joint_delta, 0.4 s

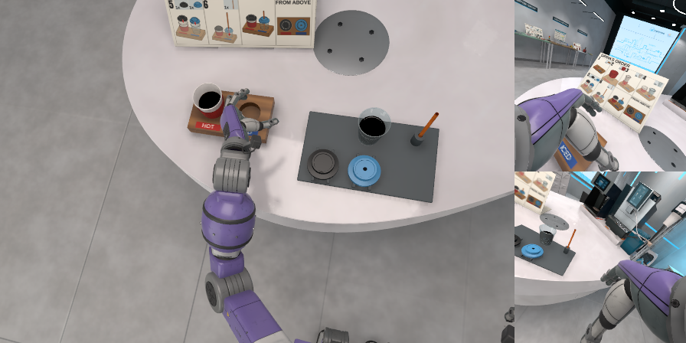R joints 155 47 -76 137 -81 105 -81, 355 -119 249, 0 0 -100, 99 -16 0, 96, tips 15 -12 123, 21 106 124, 4 106 125, -13 107 122. L joints 60 43 9 100 32 -71 74, 634 432 151, 70 -40 -59, -52 -85 -4, 87, tips 15 4 124, 24 -97 125, 6 -97 125, -10 -40 66. Torso joints 385. Base. Camera 267 236 997, 24 18 -95, 24 -96 -12

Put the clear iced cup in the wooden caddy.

R501500501500501500500500 L512429413607400430600501t500500500i500500500m500500500r499500500
